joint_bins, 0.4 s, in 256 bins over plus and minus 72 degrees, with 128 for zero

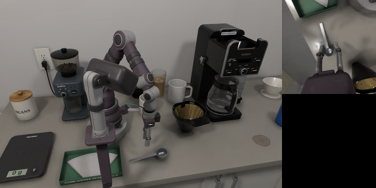R joints 23 26 -31 121 -13 39 -45, 139 -164 91, -7 1 -100, -1 100 1, 26. Camera 32 -668 601, 15 84 -53, 98 -17 0

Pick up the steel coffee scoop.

135 135 127 128 124 121 123 73
